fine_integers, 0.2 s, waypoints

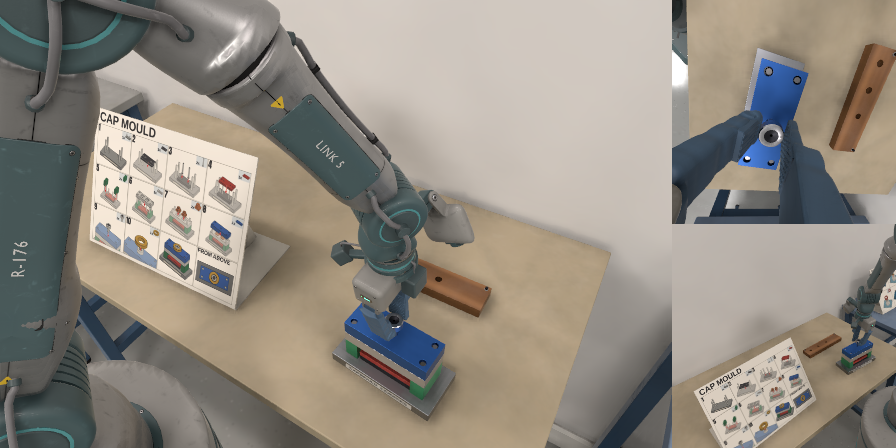R 472 -95 144, 14 2 -99, 97 18 14, 26. Base. Camera 138 -391 758, 45 57 -69, 75 -66 -6
47212,-9469,14367,19450,23453,1611,2609,0,0,0

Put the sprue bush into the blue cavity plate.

47185,-9525,12866,19472,23473,1545,0,40,-54,2
